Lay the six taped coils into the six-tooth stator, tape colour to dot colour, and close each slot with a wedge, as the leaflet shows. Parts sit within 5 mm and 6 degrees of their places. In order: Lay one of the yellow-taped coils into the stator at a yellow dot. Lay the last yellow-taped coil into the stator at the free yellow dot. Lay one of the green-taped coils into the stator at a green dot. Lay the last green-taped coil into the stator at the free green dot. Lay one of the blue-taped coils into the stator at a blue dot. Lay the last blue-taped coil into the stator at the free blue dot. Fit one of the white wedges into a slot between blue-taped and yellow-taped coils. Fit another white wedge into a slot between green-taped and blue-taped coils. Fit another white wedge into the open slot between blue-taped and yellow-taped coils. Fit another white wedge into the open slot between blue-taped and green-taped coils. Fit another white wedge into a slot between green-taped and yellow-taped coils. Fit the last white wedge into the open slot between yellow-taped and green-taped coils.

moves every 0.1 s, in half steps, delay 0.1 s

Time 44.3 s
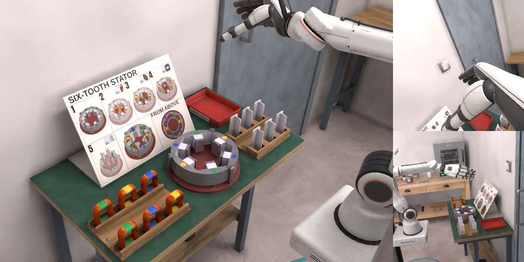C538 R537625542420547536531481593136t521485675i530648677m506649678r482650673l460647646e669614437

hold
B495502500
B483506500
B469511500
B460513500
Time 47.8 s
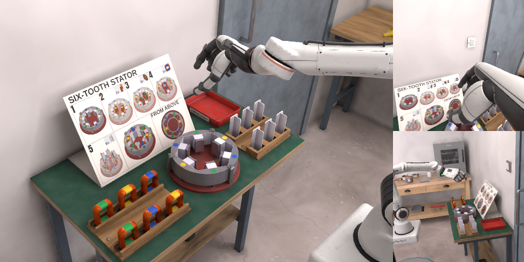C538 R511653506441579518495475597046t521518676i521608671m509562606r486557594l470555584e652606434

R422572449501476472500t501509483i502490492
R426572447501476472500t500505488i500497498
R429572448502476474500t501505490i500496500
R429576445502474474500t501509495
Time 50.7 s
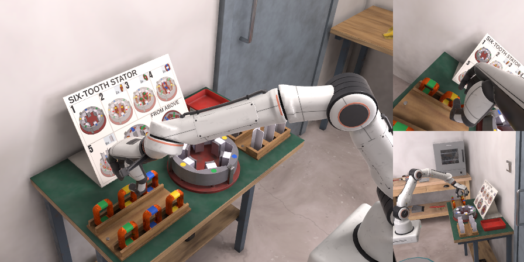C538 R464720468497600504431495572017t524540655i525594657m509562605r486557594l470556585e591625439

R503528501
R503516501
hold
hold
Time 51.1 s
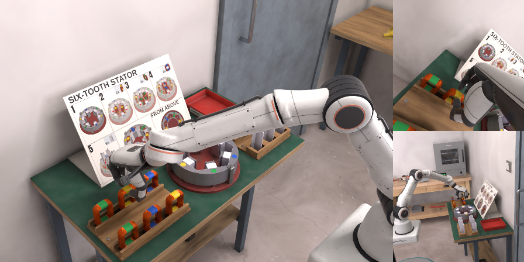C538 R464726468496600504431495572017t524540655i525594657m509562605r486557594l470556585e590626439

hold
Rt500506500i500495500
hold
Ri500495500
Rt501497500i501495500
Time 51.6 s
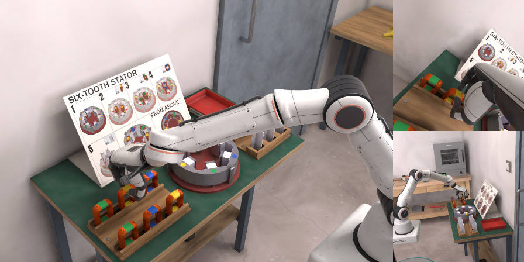C538 R464726468496600504431494572010t524545655i525590657m509562605r486557594l470556585e590626439

Ri501495500
Ri500494500
Rt500499500i500494500
Ri501494500
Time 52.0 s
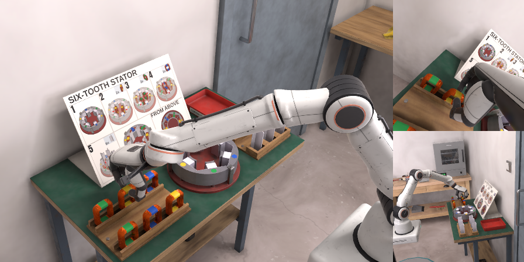C538 R464726468496600504431494572010t525541655i525584657m509561605r486557594l470556585e590626439

Ri501494499
Rt500506499i501497498r500500499l500500499
Rt501512496i501493495m500500496r500500496l500500497
Rt501517494i502489493l501501496
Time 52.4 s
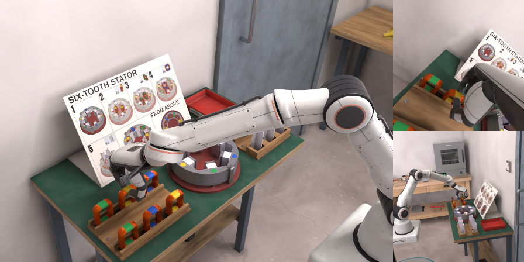C538 R464726468496600504431495572008t525542655i526581657m509562605r486557593l469556584e590626439

Rt501516494i502486492m500500495r500500496l501501496
R502494499t502516494i503485492m500500495r500500496l501501496
R502480499r500500496
R502452499m500500496r500501496l501501497
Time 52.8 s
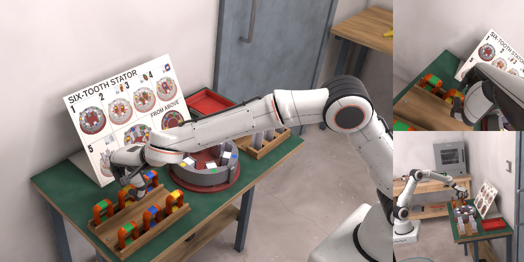C538 R464726468496600504431495572005t524545654i526581657m509562598r486557588l470557579e590626439

R503426501m500500496r500501496l500501497
R505410502498502501500
R515414510499510498500m500500496r500501496l500501497
R531424524500522500500
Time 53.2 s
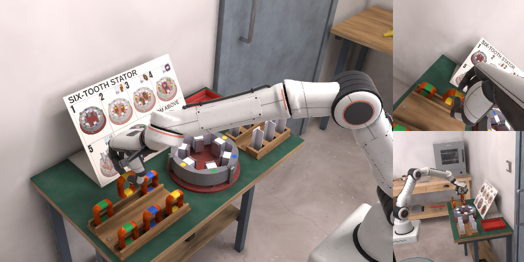C538 R465710468496600504432494574005t524545654i526581657m509562594r486558583l470558575e593623439

R546452534500530500500m500501497r499501497l500501498
R554476541499536498500
R555496543501538497500m500502498r499502499l500501499
R553500544501538497500
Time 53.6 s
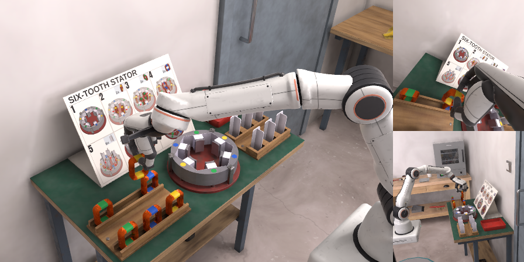C538 R474701476497600504452495587006t524545654i526581657m509563590r486559580l469559573e598620439

R555500543501538497500
R556500545502540499500
R556500545502540499500
R558500544501538497500
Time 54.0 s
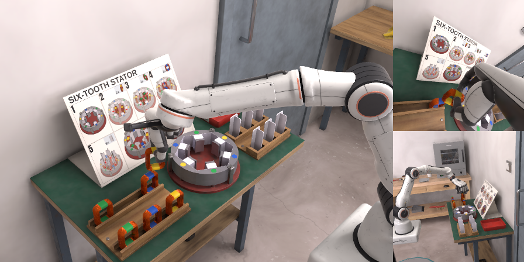C538 R486702485497600505479495598006t524545654i526581657m509564589r485560580l469560572e600619440

R555502543501538497500
R555502543501540497500
R556502545501540497500
R558502544501538497500
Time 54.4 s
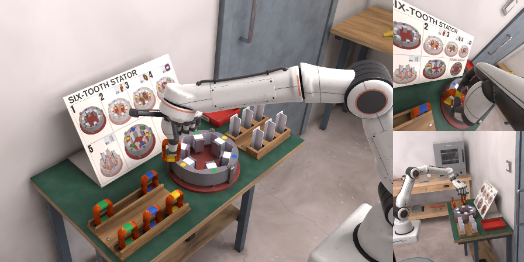C538 R498702495499600505508495600006t524545654i526581657m509564589r485560580l469560572e601618442

R556502545502538495500
R555502543500540496500
R555502543501540497500
R556500545502538499500
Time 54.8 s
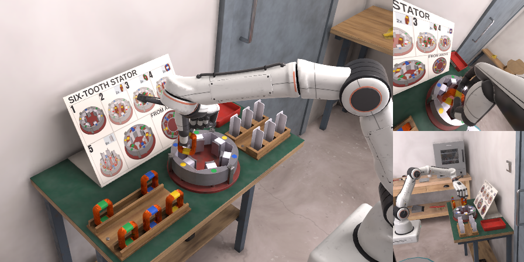C538 R509703504501600504537496593006t524545654i526581657m509564589r485560580l469560572e600619446

R556502545501538497500
R556502545501538497500
R552502542501536497500
R548502538501532497500
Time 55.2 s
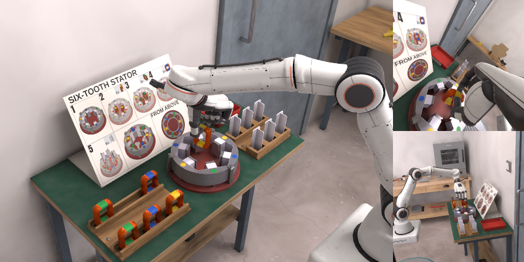C538 R521704514503600504561495579006t524545654i526581657m509564589r485560580l469560572e600620450

R535500527501524497500
R517500511
hold
hold
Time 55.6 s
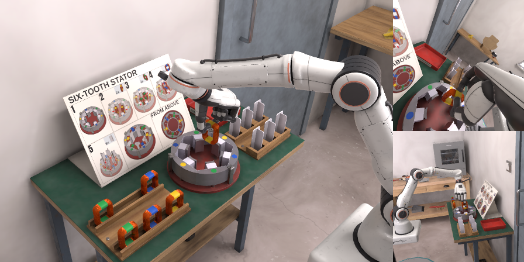C538 R527704518504600504572495570006t524545654i526581657m509564589r485560580l469560572e599621453

hold
hold
Rt503516494i502486493r500501499
R503498501
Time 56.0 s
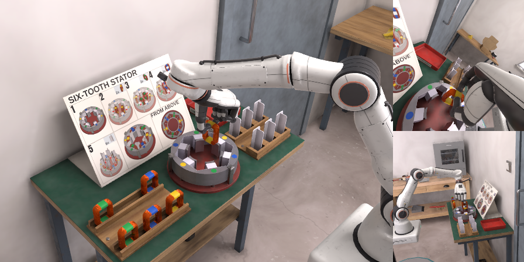C538 R527704518505600504571494570006t524545654i526581657m509564589r485560580l469560572e599622453

hold
hold
hold
R505510497499500503500
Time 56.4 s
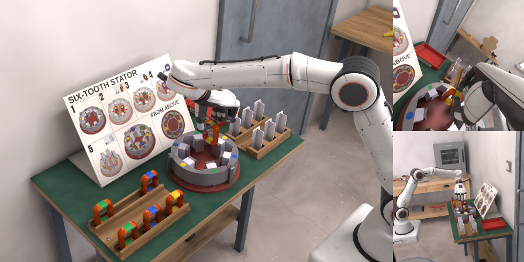C538 R527704518505600504571494570006t525545655i526581657m509564589r486561579l469560572e598622453

R507524496499498503500
R505540497499496503500
R502546499
R504552498
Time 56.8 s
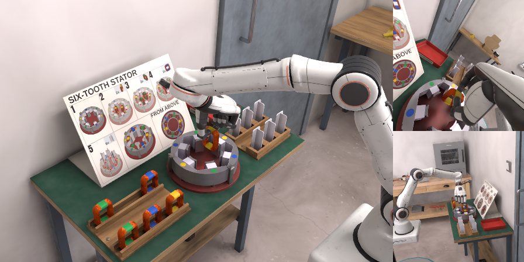C538 R527711518503600503570495571006t525545655i526581657m509564589r486561579l469560572e599621453

R504552500
R503542501502500499500
R502532499504500495500
R502520499508500493500
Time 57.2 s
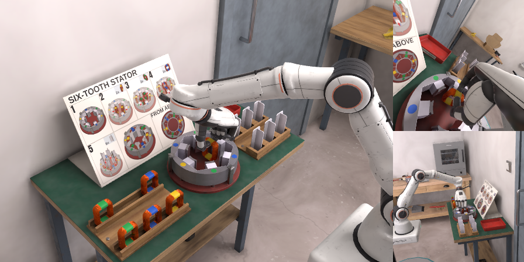C538 R527723518505600504570494571006t525545655i526581657m509564589r486561579l469560572e596624454

R502512499508500493500
R505506502506500494500
R507500505505500497500
R515500510
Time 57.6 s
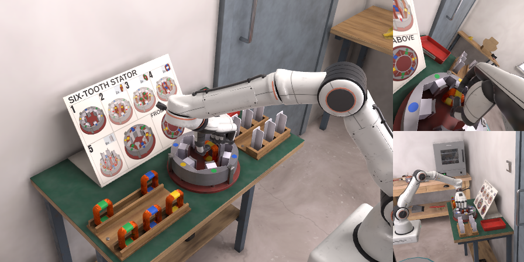C538 R528725518509599509570487570006t525545654i526581658m509564589r486561579l469560572e592626454

R517500516
R518498517
R521500518
R520500516
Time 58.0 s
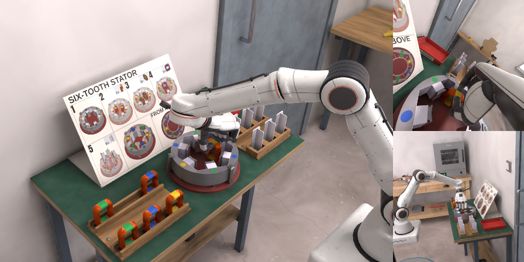C538 R531725521509599510570486570006t525546654i526581657m509564589r486561579l469560572e594625455

R517500514
R511500508
hold
hold
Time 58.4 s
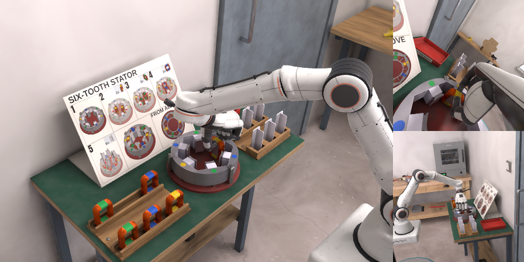C538 R533725524509599510570486570006t525546654i526581657m509564589r486561579l469560572e595624456

R503500501495502503500t501511495i502489494
R503498501491502509500t501504498i501496498
R503498501485504515500t500499500i500500501
R503496501481506519500t500499500i500501501
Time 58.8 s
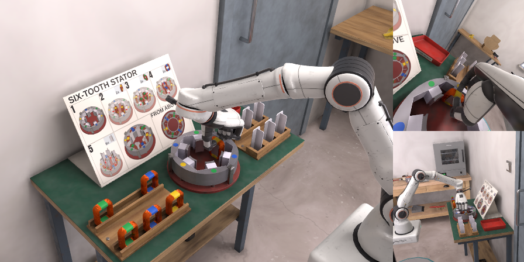C538 R533725524505600506571492570007t525544654i526581657m509564589r486561579l469560572e597624456

R503498501485504515500t500499499i500502500
Rt500499499i499503500
Rt500497500i499505500
Rt500497500i499505501
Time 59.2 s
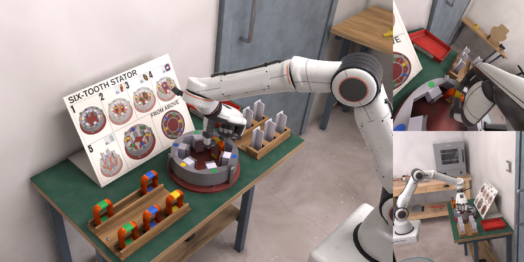C538 R532725523497600497573504568010t525542654i525583656m509564589r486561579l469560572e600622457

Rt499506500i500501500m500498517r500496515l501496512
Rt499509500i500501500
hold
R503498501t500499500
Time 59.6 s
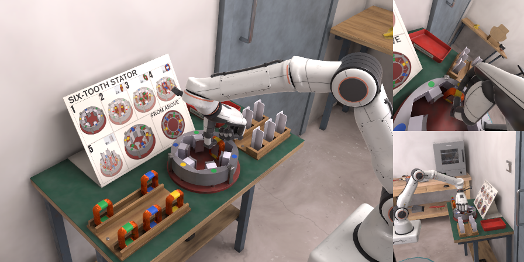C538 R532725523497600497573504568006t524547654i525586656m509562604r486556593l469556583e600622457

Rt501503498i501494498m500500498r500501498l501500499
Rt501509496i502488495m500499495r500500496l501501496
R502498499502500499500t502514494i503486493r500500496
R502496499509500491500i502488494m500500495r500500496l501501496
R503496501517500484500t502514494i502487494m500500495r500500496l501501497
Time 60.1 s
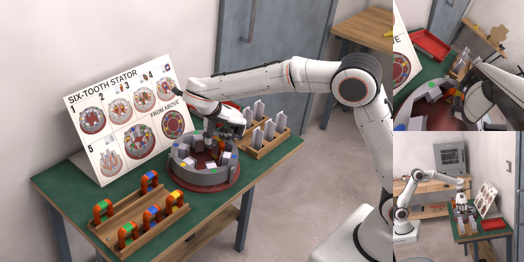C538 R532725523497600498573503568004t524547654i526584655m509561601r486557590l470557581e600622457

R507496505514500488500r500501496l501501497
R513498511m500500496r500501496l500501497
R517498516497500504500m500500496r500501496l500500497
R516496512493500508500t501513495m500500496r500501496l500501497
